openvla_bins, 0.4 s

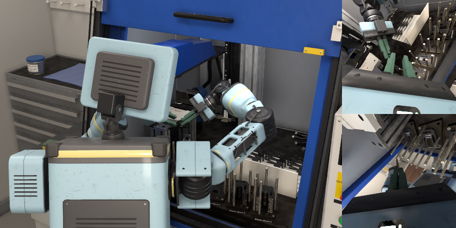R 48 32 1974, -81 58 12, 54 81 -23, 2. L 6 24 1885, 77 36 53, -8 88 -48, 21. Base. Camera 1083, -2 -91 -41

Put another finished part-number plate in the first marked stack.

127 128 127 128 127 129 1 128 128 128 128 128 128 48 128 128 128
